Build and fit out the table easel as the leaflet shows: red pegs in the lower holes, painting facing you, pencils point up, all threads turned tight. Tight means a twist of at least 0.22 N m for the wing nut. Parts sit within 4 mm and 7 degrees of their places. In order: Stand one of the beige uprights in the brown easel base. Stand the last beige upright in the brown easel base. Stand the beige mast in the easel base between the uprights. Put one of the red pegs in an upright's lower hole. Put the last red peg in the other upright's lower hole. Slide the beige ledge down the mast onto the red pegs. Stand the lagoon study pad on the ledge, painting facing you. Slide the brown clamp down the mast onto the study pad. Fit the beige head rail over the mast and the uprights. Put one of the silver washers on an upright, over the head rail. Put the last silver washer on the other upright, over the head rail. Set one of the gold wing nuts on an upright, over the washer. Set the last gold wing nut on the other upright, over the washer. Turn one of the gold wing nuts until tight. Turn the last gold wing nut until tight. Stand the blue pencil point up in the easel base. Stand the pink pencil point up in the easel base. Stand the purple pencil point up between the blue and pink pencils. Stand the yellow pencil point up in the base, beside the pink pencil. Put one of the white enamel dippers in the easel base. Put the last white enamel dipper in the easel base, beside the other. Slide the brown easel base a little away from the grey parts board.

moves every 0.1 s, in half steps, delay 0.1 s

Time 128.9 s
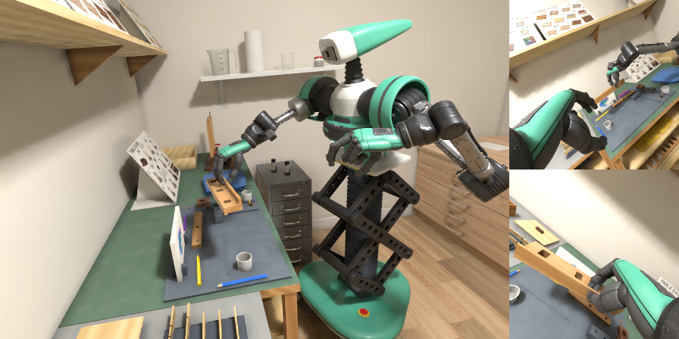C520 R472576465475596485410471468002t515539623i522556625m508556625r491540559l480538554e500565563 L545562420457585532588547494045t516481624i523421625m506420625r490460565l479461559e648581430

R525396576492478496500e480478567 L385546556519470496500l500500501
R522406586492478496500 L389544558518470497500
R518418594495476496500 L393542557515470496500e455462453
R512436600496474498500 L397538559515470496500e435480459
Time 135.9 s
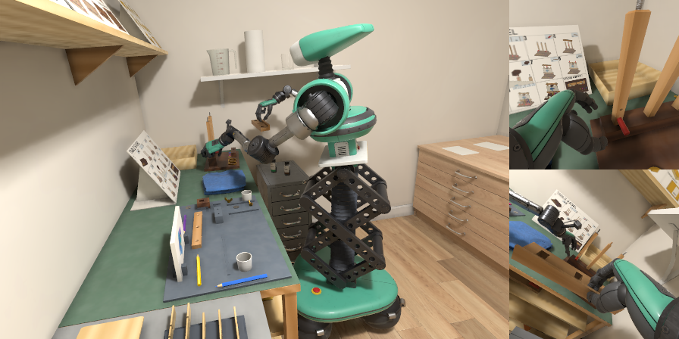C520 R506577678470595493406469483002t515539623i522556625m508557625r491540559l480538554e617575673 L434612640482580557598511516056t515489624i523418625m506417625r490460566l479461560e502581538

hold
hold
hold
L499506506
L498512514501502502500e498488511
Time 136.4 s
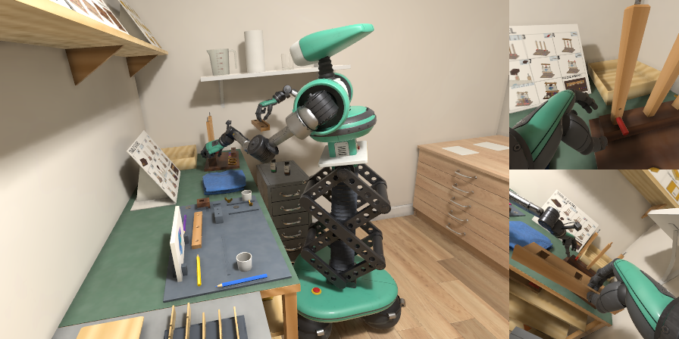C520 R506577678470595493406469483002t515539623i522556625m508557625r491540559l480538554e617575673 L433613641482580557598511516056t515489624i523418625m506417625r490460566l479461560e502581539

L498520521e497480520
L495522524e498476524
L496524521e500478527
L495520516e504482525
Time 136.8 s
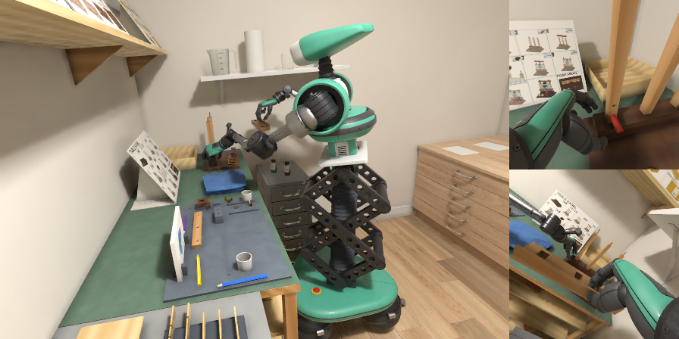C520 R506577678470595493406469483002t515539623i522556625m508557625r491540559l480538554e617574673 L433617645482580558598511515056t515489624i523418625m506417625r490460566l479461560e502578542

L496516511e504486519
L499512508e502488513
hold
hold
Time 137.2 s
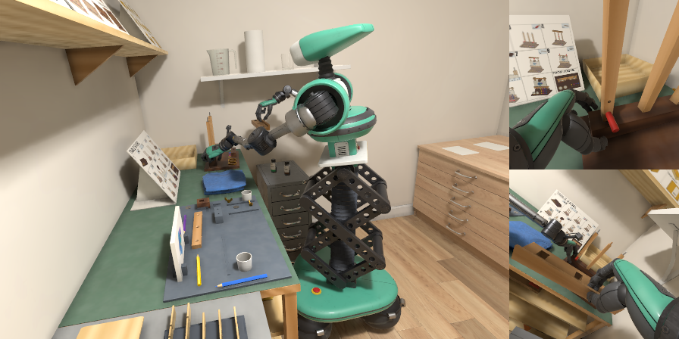C520 R506577678470595493406469483002t515539623i522556625m508557625r491540559l480538554e617575673 L432621647482580558598511515056t515489624i523418625m506417625r490460566l479461560e502574547

hold
Lt500496500i500503500m500503500
Lt500493500i500505500m500505500
Li500505500
Lt500495500i500505500m500505500
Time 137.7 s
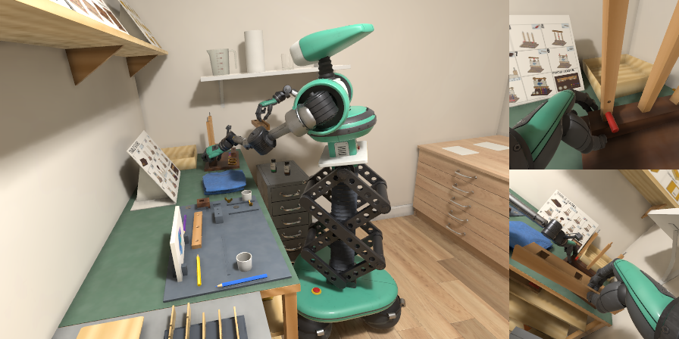C520 R506577678470595493406469483002t515539623i522556625m508557625r491540559l480538554e617575673 L432621647482580558598511515046t515484624i523422625m506421625r490460566l479461560e502574547

Lt500496500i500505500m500505500
Li500505500m500505500
Lt499500500i500501500m501500500
Lt500490498i500505499m500504499r500500498l500500499
Lt501479495i499510498m500509497r500500497l500500497
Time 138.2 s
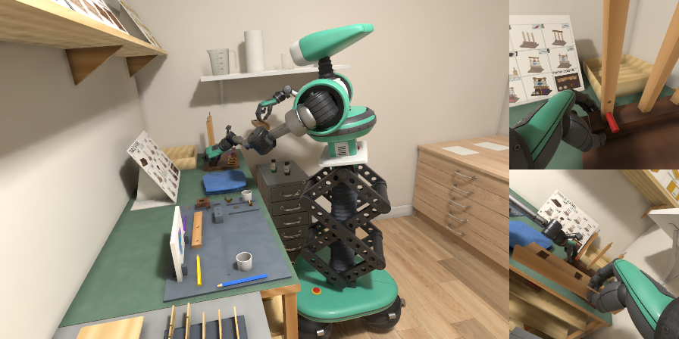C520 R506577678470595493406469483002t515539623i522556625m508557625r491540559l480538554e617575673 L432621647482580558598511515042t515482625i524425626m506424625r490460566l479461560e502574547

Lt502472492i499514497m499513496r500500497l501500497
Lr500500497
L499498496t503472493i498516497m500514496r500500497l501499498
L497498490r500500497l501500498
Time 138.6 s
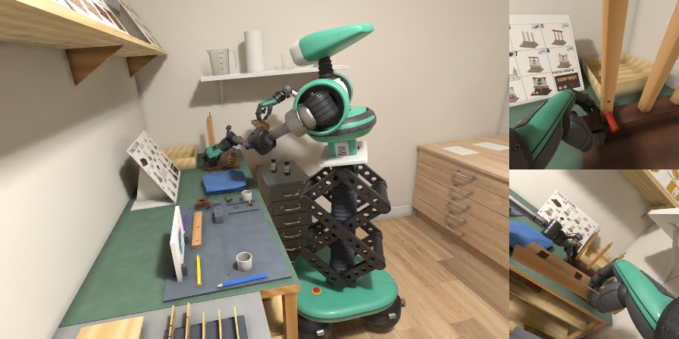C520 R506577678470595493406469483002t515539623i522556625m508557625r491540559l480538554e617575673 L432621647482580558598511515038t515479624i524426625m506425625r490460562l479460556e502574547

L496498481500498500500r500500497l500500498e486500478
L494498469500496500500t502472492r500500497l500500498e479498468
L492498459500494500500e476498461
L488498454500494500500i499514497r500499498l500499498e479504458
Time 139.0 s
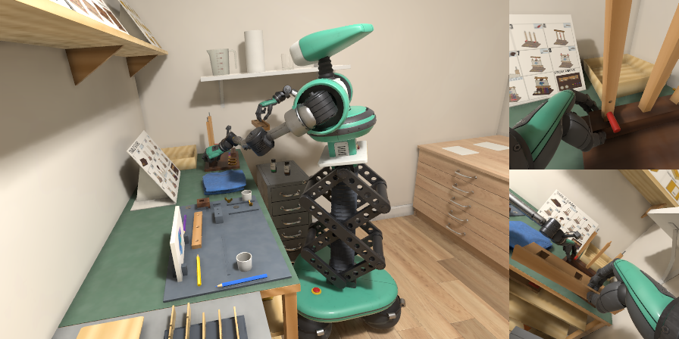C520 R506577678470595493406469483002t515539623i522556625m508557625r491540559l480538554e617574673 L432621644482579558598511516038t517480625i524427626m507427625r490460559l479460554e499574542

L487498452498494501500e482508459
L487498452498494501500e485508459
L489498451500492500500t500471491r500499499l500499499
L487498452
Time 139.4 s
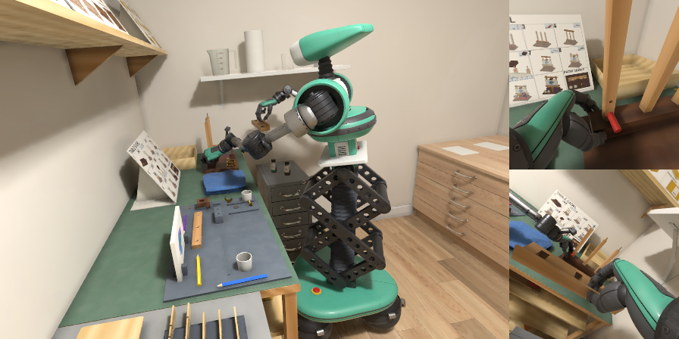C520 R506577678470595493406469483002t515539623i522556625m508557625r491540559l480538554e617575673 L431621637480580557598511518038t517480625i524427626m507427625r490459557l478459552e497575536

L487498452500494500500
L487498452498494501500r499499499
L489498451498492501500
L489498451
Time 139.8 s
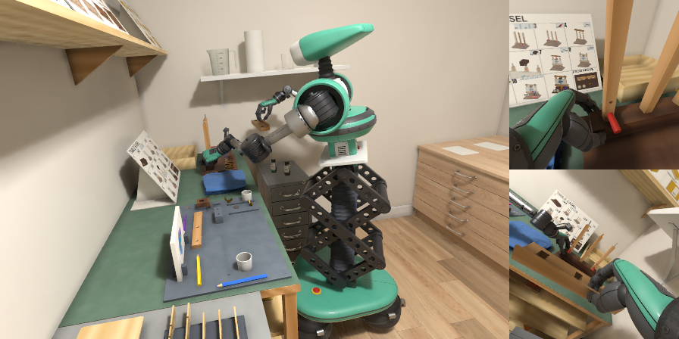C520 R506577678470595493406469483002t515539623i522556625m508557625r491540559l480538554e617575673 L429621629478580556597511522038t517481624i524427626m507427625r490458556l478458551e495577528

L489498456500494500500
L487498460500494500500
L489498468
L491498474498496501500
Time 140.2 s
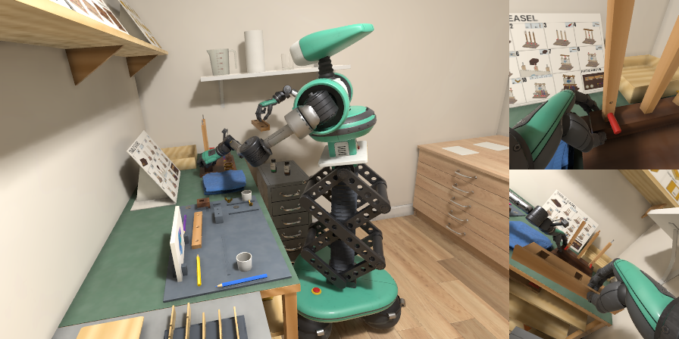C520 R506577678470595493406469483002t515539623i522556625m508557625r491540559l480538554e617575673 L428621624477579556596511524038t516481624i524427626m507427625r490458556l478458551e495579523

L493498480498496501500
hold
hold
hold
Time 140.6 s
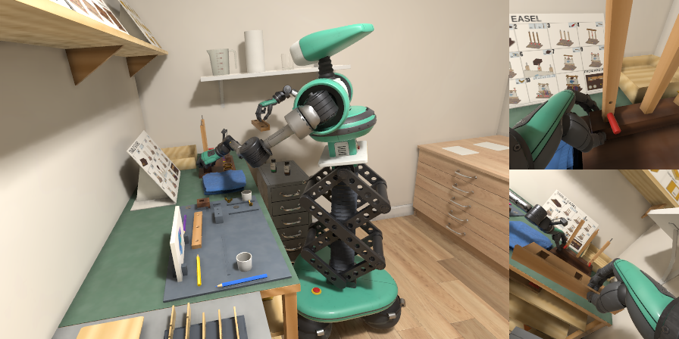C520 R506577678470595493406469483002t515539623i522556625m508557625r491540559l480538554e617575673 L428621622476580556596511525038t516481624i524427626m507427625r490458556l478458551e495579522

hold
L497498490500496500500
L495498486500494500500e496496495
L495498484500492503500e496496495
L495498484500492503500
L495498484498492501500
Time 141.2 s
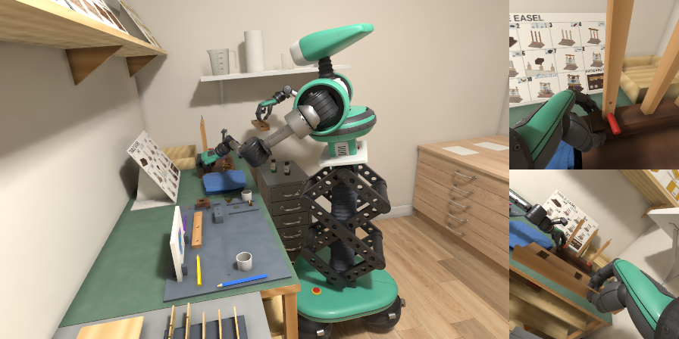C520 R506577678470595493406469483002t515539623i522556625m508557625r491540559l480538554e617574673 L428621621475580555596511527038t516481624i524427626m507426625r490458556l478458551e494578521

hold
hold
L494498489
hold
Lt503471492r500499499l500500499
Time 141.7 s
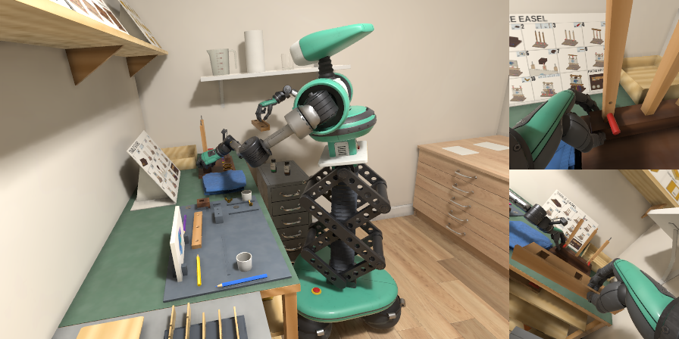C520 R506577678470595493406469483002t515539623i522556625m508557625r491540559l480538554e617574673 L428621620474580555595511529038t515481624i524427626m507426625r490458556l478458551e494578521

hold
hold
L500498497500500500500
hold
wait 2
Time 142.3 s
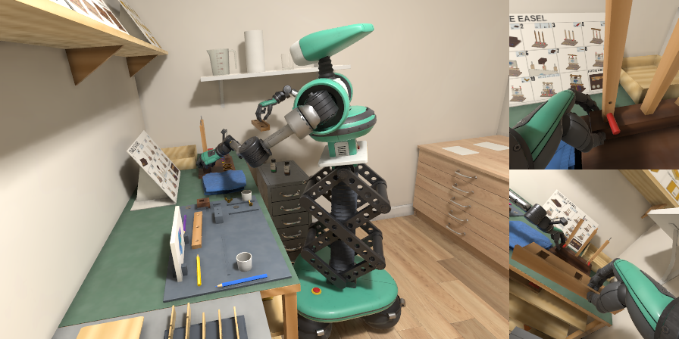C520 R506577678470595493406469483002t515539623i522556625m508557625r491540559l480538554e617574673 L428621620475580555595511528038t515480624i524427626m507426625r490457555l478458551e494578521

L502498499500500500500
hold
hold
hold
L502498499500500500500
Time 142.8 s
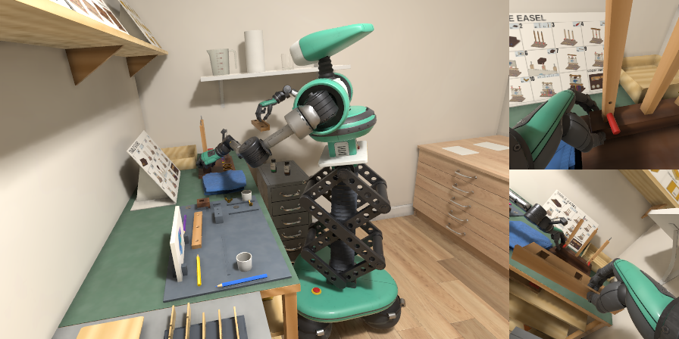C520 R506577678470595493406469483002t515539623i522556625m508557625r491540559l480538554e617574673 L428621620476580555596510527040t515481624i524426625m507425625r490457555l478458551e494578521

hold
Lt504471492
hold
Lt503476494i498511497m499511496
Lt501491499i499504499m499504499
Lt500501500i501500500m501500500
Lt500501500i500499500m500499500
Lt500502500i500499500m500499500
Lt500502500i500498500m500498500
Lt500505500i500496500m500496500r500500501l500500501
Lt500507500i500493500m500493500r500502504l501501504
Lt500505500m499495500r500503505l501503504
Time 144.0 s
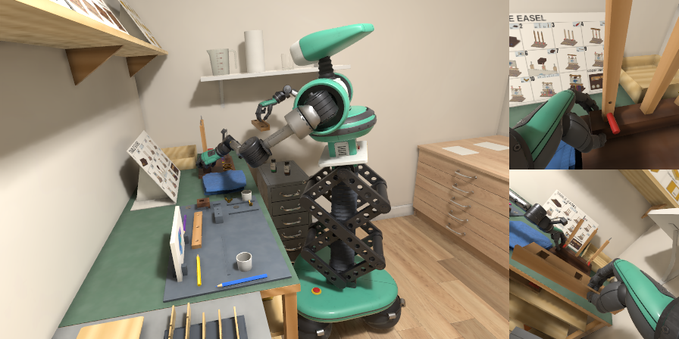C520 R506577678470595493406469483002t515539623i522556625m508557625r491540559l480538554e617574673 L428621620476580555596510528049t515485624i524422626m507421626r490457556l478458551e494578521

Li499497500m499498500r500502506l500501504
R499498498 L499498498l500500502
R490496493 L496486491500496500500l501500502
R478494487500502503500 L490470480500494497500r500500502l501500502
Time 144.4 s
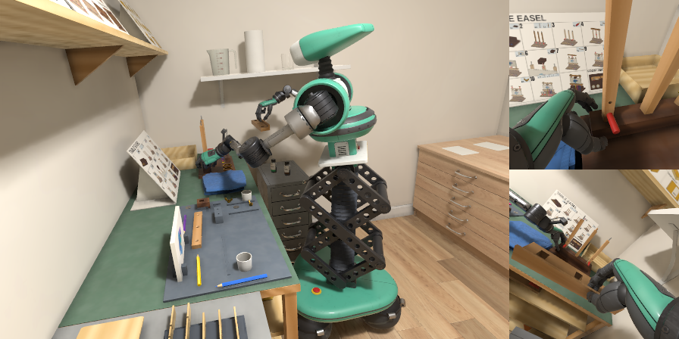C520 R506577678470595493406469483002t515539623i522556625m508557625r491540559l480538554e617574674 L428621620475580555596510528056t515489624i523417626m506417626r490460563l478460556e494578521

R455494476 L488448471503498490500r500500502
R434496469499500506500 L489430466502504486500r500500502l500500502
R423494467499500506500 L493420463504506485500r500500502e477468455
R423492470 L495424464504508485500e479466456
